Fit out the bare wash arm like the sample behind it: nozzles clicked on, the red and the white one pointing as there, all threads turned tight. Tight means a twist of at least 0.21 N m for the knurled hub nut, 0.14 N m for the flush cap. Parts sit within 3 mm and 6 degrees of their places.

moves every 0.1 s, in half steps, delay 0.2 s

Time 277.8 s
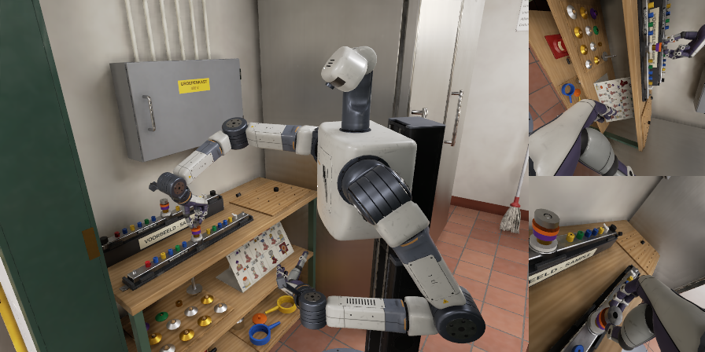C520 R427639514500600500560499580023t514526624i523565625m506564625r490543555l478542551e468563542 L514652465523474594566434465096t515512623i521394624m504394625r487393622l472396602e600640392

R500500500499614503500t504516496i499490497m500492496
R498500501499616503500
R498500501500618500500e524510551
R498500501498616501500
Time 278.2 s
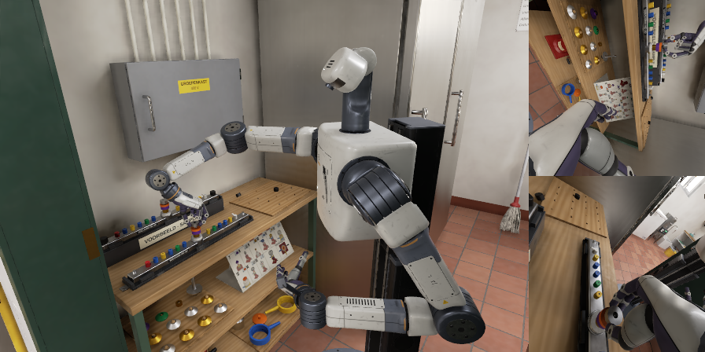C520 R427639514500600501599500511023t514527624i524565625m506564625r490543555l478542551e469568545 L514652465523474594566434466096t515512623i521394624m504394625r487393622l472396602e600640392

R499500503498616501500
R499500503499616503500
R499500503501616502500
R499500503499616503500
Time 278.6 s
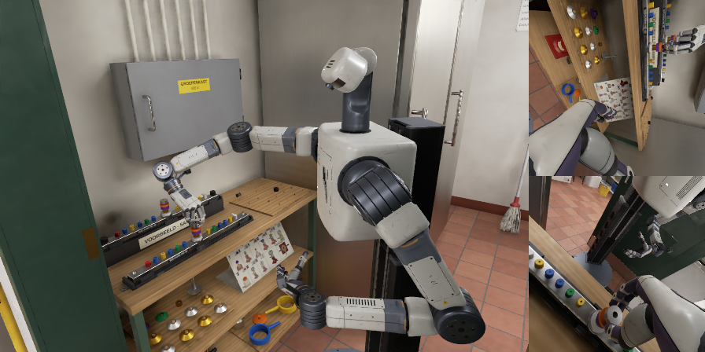C520 R427640514501600501575500434023t515527624i524565625m506564625r490543555l478542551e478569560 L514652465523474594566434465096t515512623i521394624m504394625r487393622l472396602e600640392

R499500503499608503500
R501500502499572503500
R501500502499528503500
hold
